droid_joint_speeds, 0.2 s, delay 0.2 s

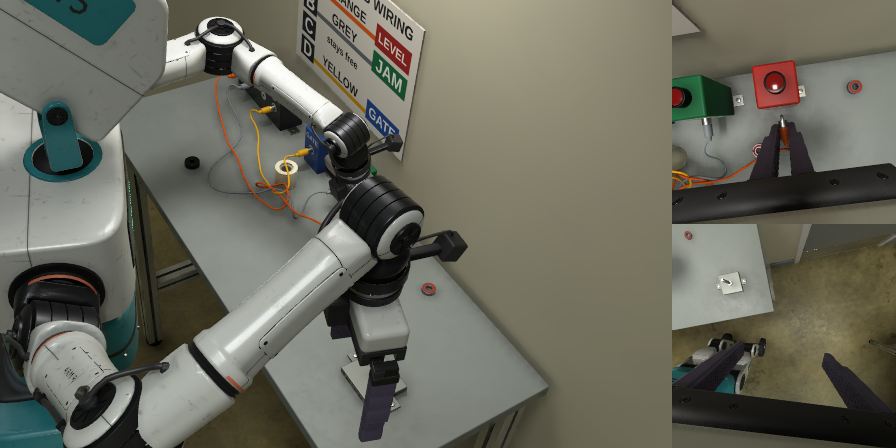R joints 157 55 -126 85 -57 115 -154, 384 -385 1272, 0 0 -100, 0 -100 0, 128. L joints 88 31 -95 87 -105 80 -103, 569 169 929, 23 8 -97, 33 -95 0, 14. Torso joints 400. Base. Camera 181 -892 2062, 21 67 -71, 97 -22 8

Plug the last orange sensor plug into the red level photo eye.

[0.00, 0.00, 0.00, 0.00, 0.00, 0.00, 0.00, 0.00, 0.00, 0.00, 0.00, 0.00, 0.00, 0.00, 0.00, 1.00, 0.000, 0.000, 0.000, 0.00]
